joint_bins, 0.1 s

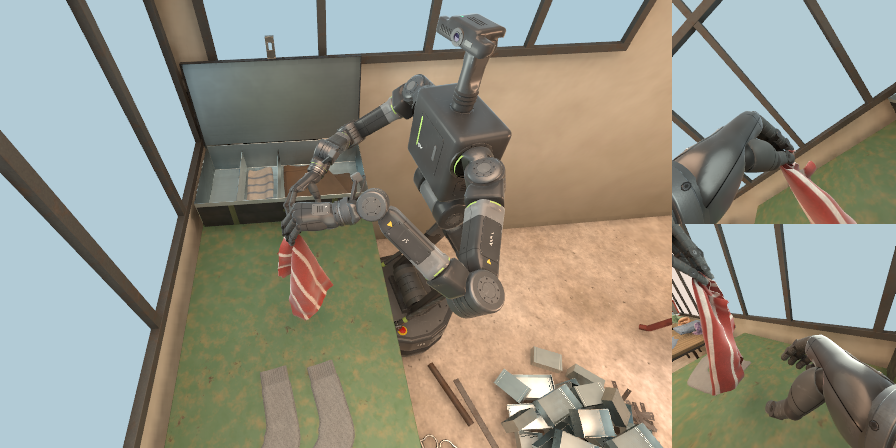R joints 40 25 -47 112 35 -51 68, 478 53 1076, 5 75 -66, 97 11 21, 68, tips 15 5 124, 21 88 125, 4 88 125, -13 89 122, -27 88 109. L joints 67 61 -45 117 48 -61 41, 541 247 1240, 52 -12 -85, -83 18 -53, 0, tips 16 -41 126, 22 -55 127, 4 -52 128, -12 -47 122, -27 -49 109. Torso joints 392. Base. Camera 569 808 1933, -15 -62 -77, -97 24 0

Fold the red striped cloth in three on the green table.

128 128 128 128 128 128 128 181 128 128 128 128 128 128 128 128 128 128 128 128 128 128 128 128 128 128 128 128 128 128 2 128 128 128 128 128 128 128 128 128 128 128 128 128 128 128 128 128 128 128
